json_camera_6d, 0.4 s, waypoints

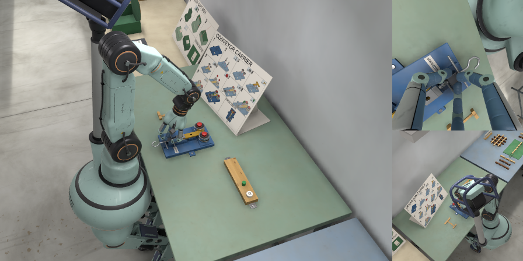R -121 35 1441, -37 72 59, -74 -61 29, 15, tips 0 -21 146, 6 3 141, -16 10 146. Base. Camera 1105, 0 -70 -72
{"arm": {"position": [-0.121, 0.035, 1.441], "rotation": [-0.565, 0.327, -0.757, -0.738, -0.611, 0.287], "gripper": 0.015, "thumb": [0.000, -0.021, 0.146], "index": [0.006, 0.003, 0.141], "middle": [-0.016, 0.010, 0.146]}, "base": [0.000, 0.000, 0.000]}

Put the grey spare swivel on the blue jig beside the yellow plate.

{"arm": {"position": [-0.121, 0.029, 1.435], "rotation": [-0.564, 0.328, -0.758, -0.739, -0.610, 0.286], "gripper": 0.024, "thumb": [0.000, -0.024, 0.146], "index": [0.013, 0.007, 0.143], "middle": [-0.020, 0.010, 0.146]}, "base": [0.000, 0.000, 0.000]}
